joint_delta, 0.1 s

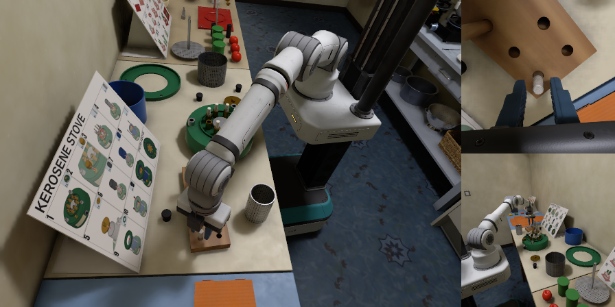R joints -44 65 45 0 70 -5, 590 517 65, 0 0 -100, -76 65 0, 26. Torso joints 474. Base. Camera 683 846 722, -25 -63 -73, -96 23 13

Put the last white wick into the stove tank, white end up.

R500507501500492495500
